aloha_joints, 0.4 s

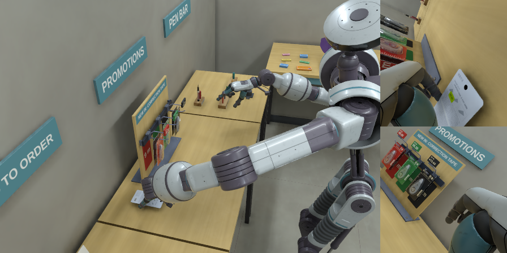R joints -2 42 16 125 60 -42 -23, 582 -373 171, 55 11 -83, 72 45 53, 66, tips 22 -1 153, 21 116 155, 8 55 93. L joints 102 46 -130 75 -6 23 43, 814 303 20, 54 0 -84, -1 100 -1, 49, tips 21 -9 153, 22 -103 155, 9 -54 86. Torso joints 545. Base. Camera 247 1332 1183, 26 -79 -56, -96 -29 -4
[1.784, 0.796, -2.267, 1.300, -0.106, 0.402, 0.752, 0.41, 0.021, -0.009, 0.153, 0.022, -0.103, 0.155, 0.009, -0.054, 0.086, -0.037, 0.734, 0.275, 2.176, 1.055, -0.732, -0.395, 0.56, 0.022, -0.001, 0.153, 0.021, 0.116, 0.155, 0.008, 0.055, 0.093, 0.545, 0.000, 0.000, 0.000]

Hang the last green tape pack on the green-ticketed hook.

[1.783, 0.796, -2.266, 1.300, -0.106, 0.403, 0.752, 0.25, 0.021, -0.019, 0.153, 0.022, -0.094, 0.155, 0.009, -0.055, 0.080, -0.037, 0.734, 0.275, 2.176, 1.055, -0.732, -0.395, 0.59, 0.022, -0.004, 0.153, 0.025, 0.121, 0.155, 0.008, 0.056, 0.108, 0.545, 0.000, 0.000, 0.000]
